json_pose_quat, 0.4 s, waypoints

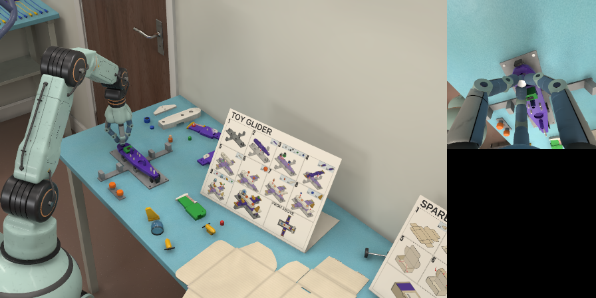R 463 161 59, 0 -1 -100, 42 -91 1, 10, tips 0 -13 146, 12 7 146, -10 6 147. Base. Camera -774 -1222 1300, 65 49 -57, 60 -80 0
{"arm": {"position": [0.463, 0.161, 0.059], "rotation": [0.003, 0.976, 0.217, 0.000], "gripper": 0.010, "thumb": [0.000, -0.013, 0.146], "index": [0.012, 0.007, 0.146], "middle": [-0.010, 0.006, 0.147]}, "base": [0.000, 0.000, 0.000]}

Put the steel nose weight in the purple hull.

{"arm": {"position": [0.464, 0.160, 0.059], "rotation": [0.000, 0.922, 0.386, -0.001], "gripper": 0.000, "thumb": [0.000, -0.005, 0.142], "index": [-0.002, -0.001, 0.139], "middle": [0.003, -0.001, 0.139]}}
